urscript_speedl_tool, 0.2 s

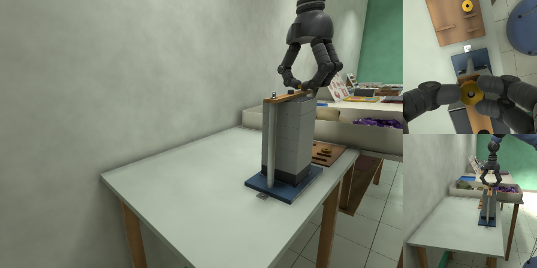R 263 58 541, 0 100 0, 43 0 -90, 16, tips 0 -21 158, 15 17 159, -15 17 158. Camera 286, -2 29 96, 100 6 0

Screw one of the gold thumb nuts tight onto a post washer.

speedl(in_tool([0.002, 0.000, 0.000, -0.01, 0.00, 1.80]), a=5)
rq_move(254)
set_thumb([0.000, 0.000, 0.000])
set_index([0.000, 0.000, 0.000])
set_middle([0.000, 0.000, 0.000])
